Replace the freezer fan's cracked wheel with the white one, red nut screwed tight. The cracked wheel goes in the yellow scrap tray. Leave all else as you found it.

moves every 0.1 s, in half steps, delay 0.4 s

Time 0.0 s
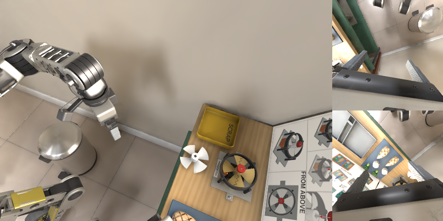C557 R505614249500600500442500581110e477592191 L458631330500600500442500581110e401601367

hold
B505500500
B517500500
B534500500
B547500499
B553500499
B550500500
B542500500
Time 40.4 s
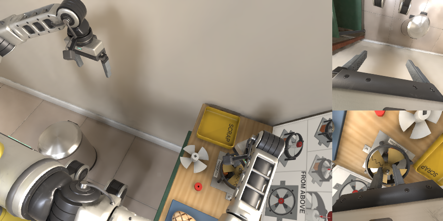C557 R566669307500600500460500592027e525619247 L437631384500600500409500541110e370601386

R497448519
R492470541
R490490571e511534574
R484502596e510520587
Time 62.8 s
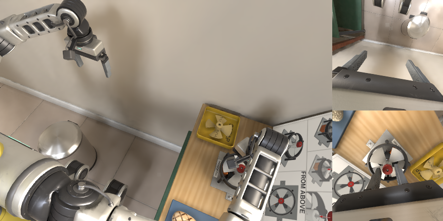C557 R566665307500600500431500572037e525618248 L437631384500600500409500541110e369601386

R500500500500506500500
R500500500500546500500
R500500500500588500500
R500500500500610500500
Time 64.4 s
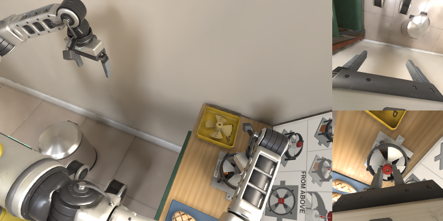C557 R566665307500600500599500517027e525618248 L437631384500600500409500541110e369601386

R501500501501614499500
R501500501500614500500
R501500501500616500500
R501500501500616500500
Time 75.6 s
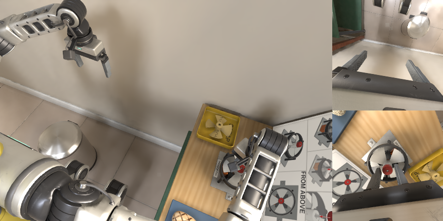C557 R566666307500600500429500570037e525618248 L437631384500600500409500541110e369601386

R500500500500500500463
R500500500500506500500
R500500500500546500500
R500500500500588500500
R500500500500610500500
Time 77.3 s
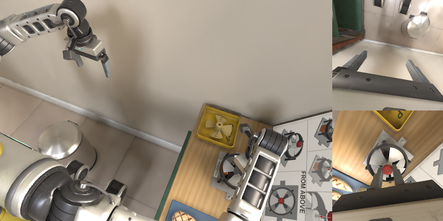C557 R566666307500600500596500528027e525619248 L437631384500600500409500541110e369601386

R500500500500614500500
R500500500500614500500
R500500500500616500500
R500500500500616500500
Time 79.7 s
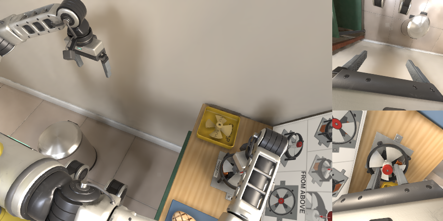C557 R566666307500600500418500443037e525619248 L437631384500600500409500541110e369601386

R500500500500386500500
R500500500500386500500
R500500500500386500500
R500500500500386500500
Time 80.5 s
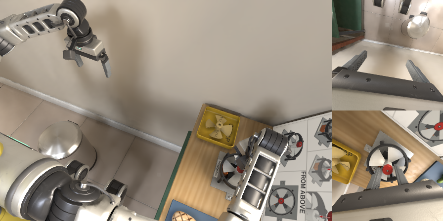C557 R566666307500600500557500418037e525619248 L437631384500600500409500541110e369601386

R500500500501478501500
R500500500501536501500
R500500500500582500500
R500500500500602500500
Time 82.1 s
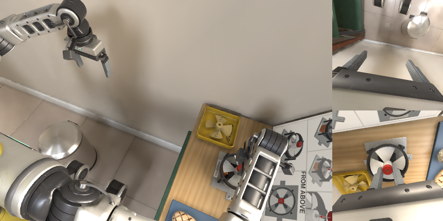C557 R566666307500600500454500411027e525618248 L437631384500600500409500541110e369601387

R500500500500558500500
R500500500500558500500
R501500499500558500500
R501500499500538500500
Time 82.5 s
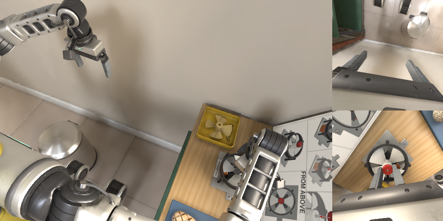C557 R566666307500600500413500451027e525618248 L437631384500600500409500541110e369601387

R500500500500516500500
hold
hold
R500500500500502500533
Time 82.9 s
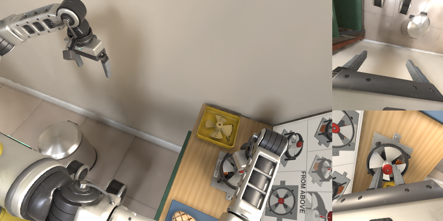C557 R566666307500600500401500487027e525618248 L437631384500600500409500541110e369601387

hold
hold
hold
R500498500
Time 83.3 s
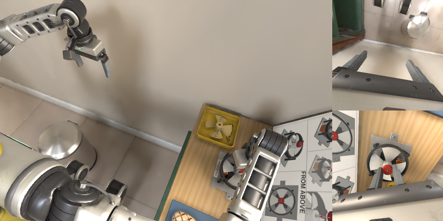C557 R566666307500600500401500490030e525618248 L437631384500600500409500541110e369601387

R500488500
R500474500
R500452500
R500434500
R500424500
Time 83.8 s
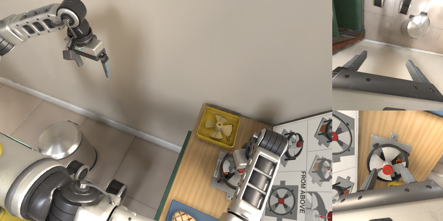C557 R566665307500600500400500490060e525618248 L437631384500600500409500541110e369601387

R500426500
R499444501e507498522
R499464501e503490511
R500482500e502490504
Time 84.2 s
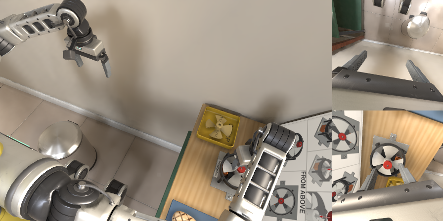C557 R566654307500600500400500490060e526619251 L437631384500600500409500541110e369601387

hold
hold
hold
hold
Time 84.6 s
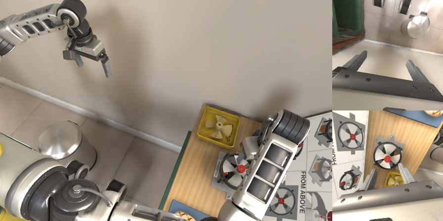C557 R566643307500600500400500490060e527618254 L437631384500600500409500541110e369600386

hold
hold
hold
hold
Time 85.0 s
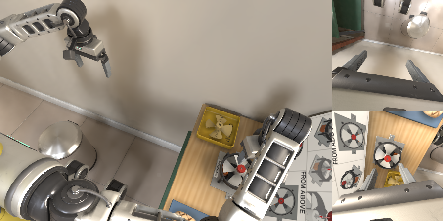C557 R566643307500600500400500490060e527618254 L437631384500600500409500541110e369600387

hold
hold
hold
hold
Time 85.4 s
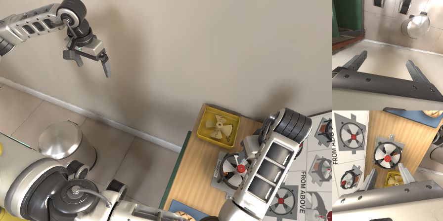C557 R566643307500600500400500490060e527618254 L437631384500600500409500541110e369600387

hold
hold
hold
hold
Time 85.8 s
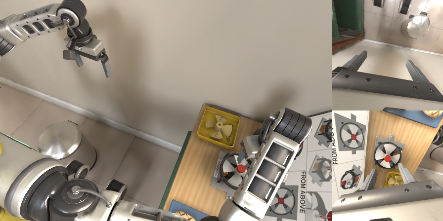C557 R566643307500600500400500490060e527618254 L437631384500600500409500541110e369600387

done
